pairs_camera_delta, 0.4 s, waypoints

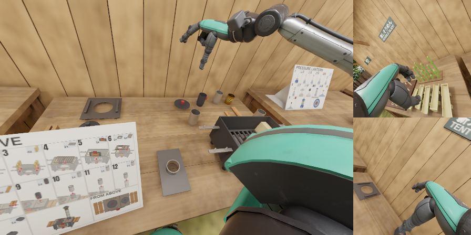R 57 -227 443, -46 38 80, -51 -85 11, 96, tips 16 -13 123, 24 106 124, 6 106 126, -10 40 66, -21 39 59. L -584 77 -73, -45 36 81, 50 86 -10, 47, tips 15 -16 124, 24 -77 125, 6 -77 126, -10 -40 66, -22 -39 59. Base. Head -43 32. Camera 533, 17 -73 -66

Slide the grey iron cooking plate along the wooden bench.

R: position x=+1 y=+0 z=-1 rotation rx=+0.1 ry=+0.0 rz=+0.1 thumb thumb_x=+0 thumb_y=+0 thumb_z=-1 index index_x=+0 index_y=+0 index_z=+0 middle middle_x=+0 middle_y=+0 middle_z=+0 ring ring_x=+0 ring_y=+0 ring_z=+0 little little_x=+0 little_y=+0 little_z=+0 | L: position x=+0 y=+0 z=-1 rotation rx=+0.0 ry=+0.0 rz=+0.0 grip=+1 thumb thumb_x=+0 thumb_y=+0 thumb_z=+0 index index_x=+0 index_y=-1 index_z=+0 middle middle_x=+0 middle_y=-1 middle_z=+0 ring ring_x=+0 ring_y=+0 ring_z=+0 little little_x=+0 little_y=+0 little_z=+0 | base forward=+15 left=+50 turn_left=+11.4 | head pan=+0.1 tilt=+0.0
